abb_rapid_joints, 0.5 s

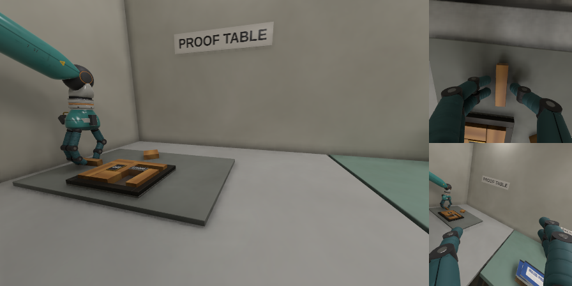R joints 17 62 35 131 116 -57 59, 355 -231 1268, 52 85 -7, 82 -47 33, 126, tips 0 -75 146, 12 74 147, -12 74 147. L joints 73 118 -102 84 -63 66 6, 223 683 935, -5 -3 -100, 84 54 -6, 32, tips 0 25 145, 12 -24 147, -12 -24 146. Torso joints 487. Base. Head 46 13. Camera 173 67 1096, 68 70 -23, 72 -70 0
T_ROB_R: MoveAbsJ [16.5,61.8,35.4,131.2,115.8,-57.4,58.8], vmax, fine, tool0;
T_ROB_R: g_MoveTo 126.1;
T_ROB_R: Set_thumb [0.0,-74.9,145.6];
T_ROB_R: Set_index [11.5,73.6,146.7];
T_ROB_R: Set_middle [-11.5,73.6,146.7];
T_ROB_L: MoveAbsJ [73.5,117.6,-101.8,84.5,-62.7,65.9,6.1], vmax, fine, tool0;
T_ROB_L: g_MoveTo 31.6;
T_ROB_L: Set_thumb [0.0,24.7,145.2];
T_ROB_L: Set_index [11.5,-24.0,146.7];
T_ROB_L: Set_middle [-11.5,-24.0,146.4];
Set_torso [487.0];
Set_base [0.0,0.0,0.0];
Set_head [45.9,13.4];

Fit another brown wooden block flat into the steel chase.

T_ROB_L: MoveAbsJ [73.5,117.2,-101.7,84.1,-62.6,66.0,6.1], vmax, fine, tool0;
T_ROB_L: g_MoveTo 15.5;
T_ROB_L: Set_thumb [0.0,16.6,145.2];
T_ROB_L: Set_index [11.5,-14.2,146.8];
T_ROB_L: Set_middle [-11.5,-16.1,146.3];
Set_base [0.1,0.1,0.0];
